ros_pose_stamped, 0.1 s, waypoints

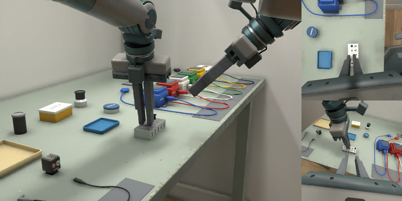R 547 137 844, 50 50 -71, 70 -71 0, 28. L 613 240 761, 17 -16 -97, -71 -71 -1, 10. Camera -101 579 1041, 86 -42 -28, -44 -90 0
right_pose: {position: {x: 0.5468, y: 0.1369, z: 0.8442}, orientation: {x: -0.855, y: -0.351, z: -0.354, w: 0.145}}
right_gripper: {position: 0.0278}
left_pose: {position: {x: 0.6129, y: 0.2398, z: 0.7610}, orientation: {x: 0.917, y: -0.380, z: 0.113, w: 0.043}}
left_gripper: {position: 0.0103}

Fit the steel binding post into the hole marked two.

right_pose: {position: {x: 0.5466, y: 0.1373, z: 0.8435}, orientation: {x: -0.856, y: -0.350, z: -0.352, w: 0.147}}
left_pose: {position: {x: 0.6129, y: 0.2395, z: 0.7611}, orientation: {x: 0.917, y: -0.380, z: 0.113, w: 0.043}}
left_gripper: {position: 0.0138}
